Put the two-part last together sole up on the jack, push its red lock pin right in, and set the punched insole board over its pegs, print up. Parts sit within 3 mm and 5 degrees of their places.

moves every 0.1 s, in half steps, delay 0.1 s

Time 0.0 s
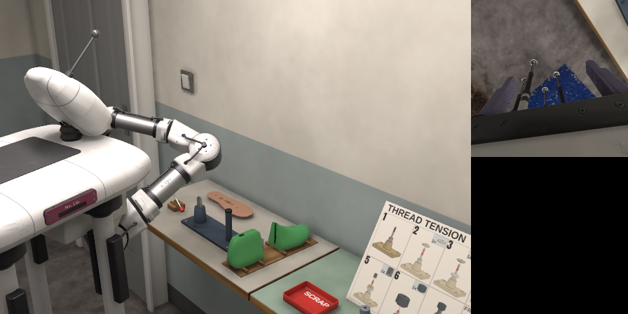C521 R396684668507599510598491516110e476647638

hold
R500496500
R500482500e500482500
R500466500e500464500
R500454500e500454500
R500448500e498454500
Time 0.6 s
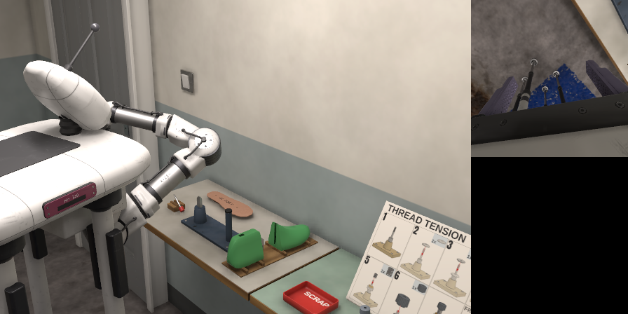C521 R396678668507599510598491516110e476643638

R500448500e498456500
R500456500e498458500
R500460500e500460500
R500462500e500460500
R500464500e500460500
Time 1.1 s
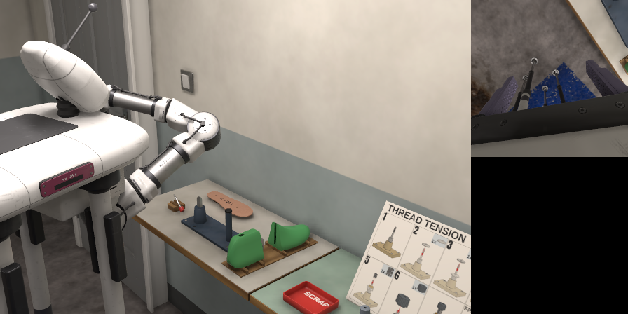C521 R396666668507599510598491516110e476632638

R500474500e502464500
R500488500e502480500
hold
hold
hold
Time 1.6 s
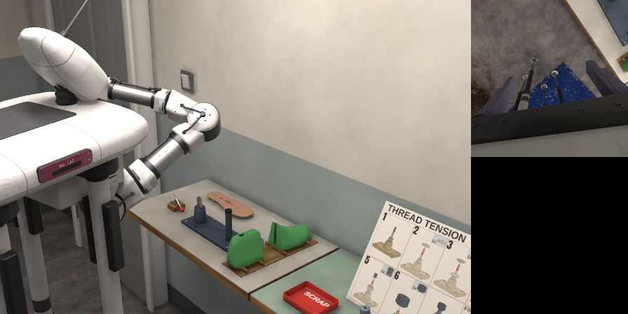C521 R396661668507599510598491516110e476625638

hold
B499500500
B491504500
B478509500
B468514500
B467514500
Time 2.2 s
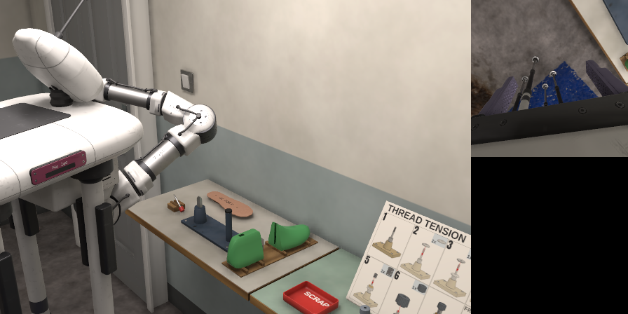C521 R391662665507599509598492516110e473625636

B477510500
hold
hold
hold
hold
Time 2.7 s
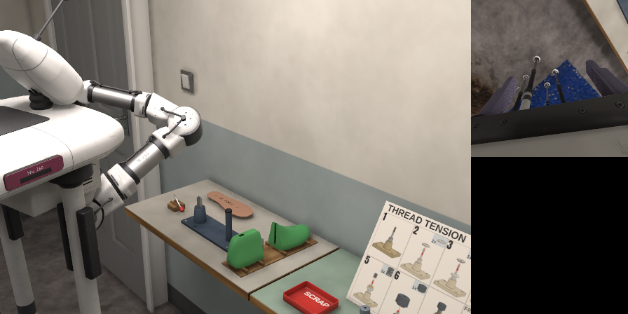C521 R384661661507599510598491516110e464625631

hold
hold
hold
R487484505509496512482
R474468510518492524500
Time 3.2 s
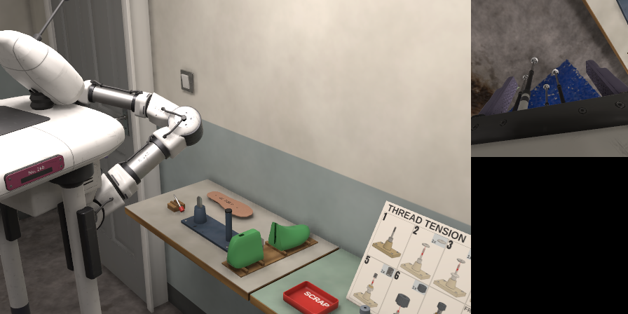C521 R383661661506599510598492516110e464625631

R470460513521492530500
R471462515522492532500e521532493
R471460515524492531500e521532493
R470460513524490531500e518534498
R470458511522490532500
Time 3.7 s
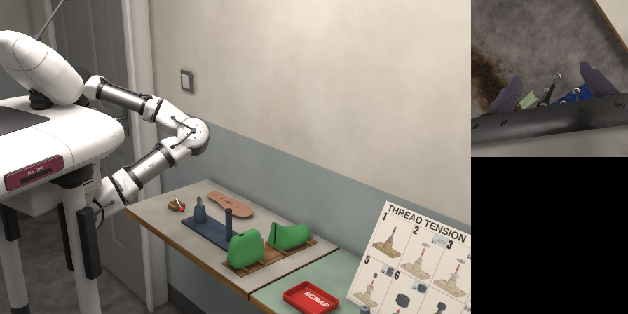C521 R375650665478593530596515525092e469633630

R472458513521492530500
R478456511521494530500
R486452510520496532500
R496446507520498534500e522548489
R504442507520498534500e521548485
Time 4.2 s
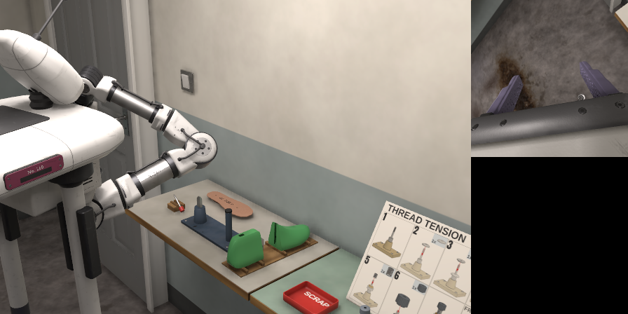C521 R369638667451575545587536535092e473643631

R508442506518500535500
R510442506518500535500
R510442506518500533500
R510440506518502533500
R514440505518502535500e510546491
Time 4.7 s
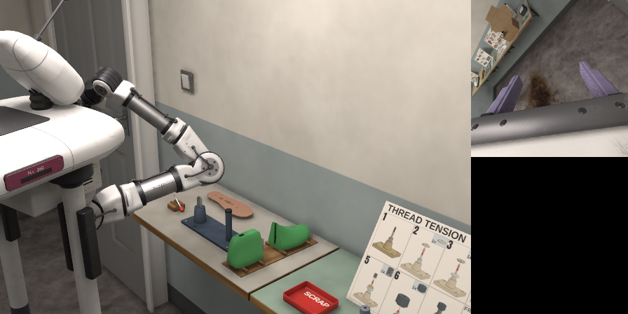C521 R372622669432547556572554543092e477656628

R521442503518502535500
R535444502517504535500
R546448502517506535500
R551450500515506536500
R553450500515506536500
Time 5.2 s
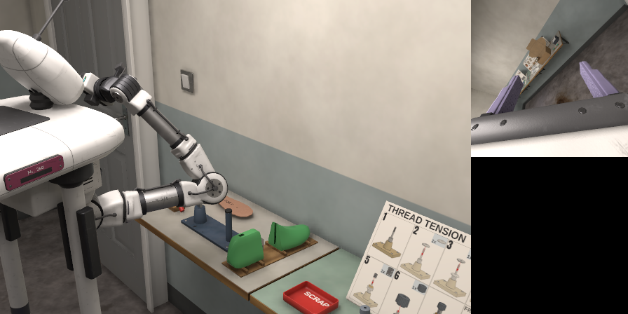C521 R380607670424513564555567551092e479670626

R553450500515506536500e502556483
R555450499517508535500
R559452498516508533500
R565456497514508534500
R573466495513510536500
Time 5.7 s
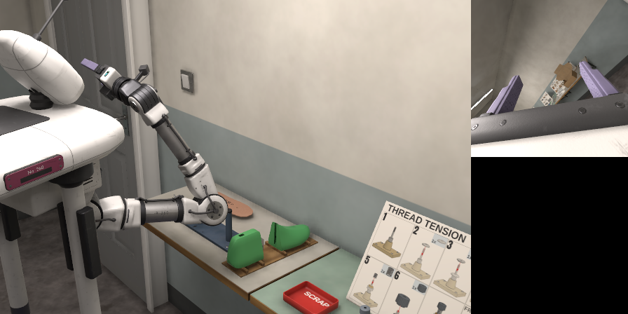C521 R395594669429480568535573558092e479685622

R580474491515510536500
R586478490514512534500
R588480491512512534500e487558478
R590480491512512534500e487552478
R592482489513512536500
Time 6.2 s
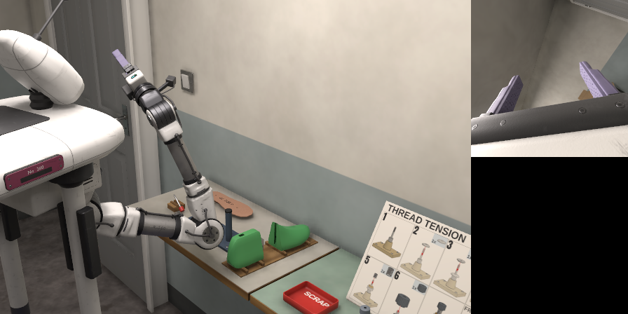C521 R418587667447451570517574565092e475701618

R591488485513512536500
R592496482514514534500
R597504477514516532500
R601514474512516532500
R602518470512518532500
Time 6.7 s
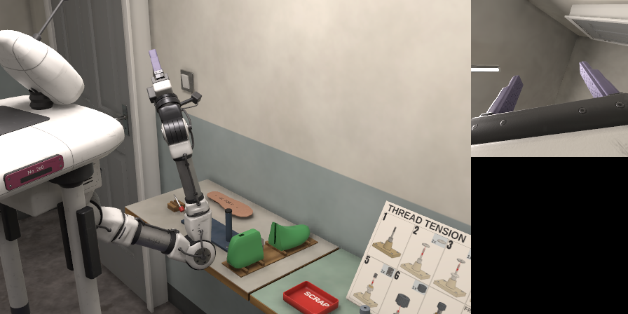C521 R443585661475430567504569573092e469715614

R600520470514518532500
R599524468514518532500
R600526464514518532500
R597534457514520532500
R593542451513522530500
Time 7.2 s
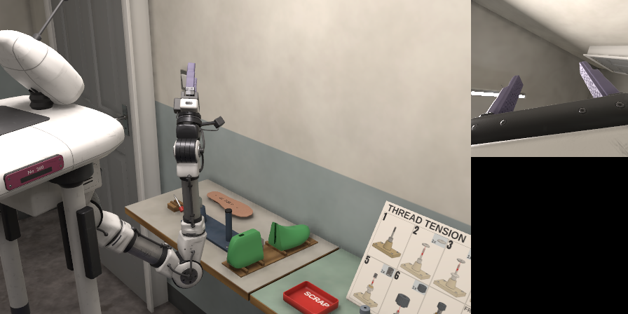C521 R470592652508420559497559581092e460728611

R590548446513522528500
R587550442513524528500
R584552439513524528500
R581552436512524526500
R574554429514526523500
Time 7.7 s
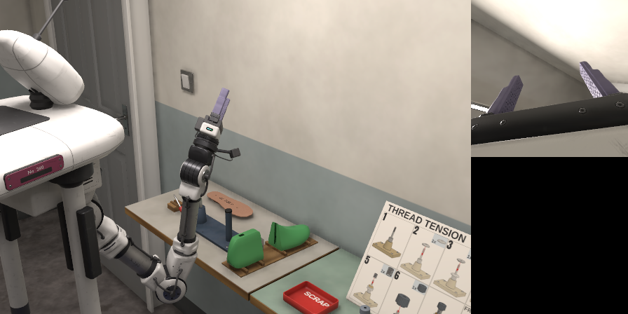C521 R494605636540420544501549587092e448739609

R564558423513528522500
R557560419513528520500
R554560415512530518500
R545558411512530516500
R538558407511530514500
